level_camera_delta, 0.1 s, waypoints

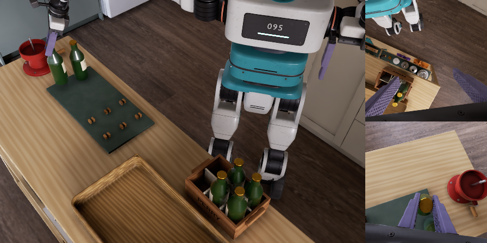R -518 929 1180, -40 91 -10, -26 -1 96, 29. L 436 680 744, 0 100 0, 97 0 -24, 128. Base. Camera 1140, 0 75 66, 100 0 0

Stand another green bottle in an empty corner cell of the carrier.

R541447463499488500471 L502501500500500500500 B500500500
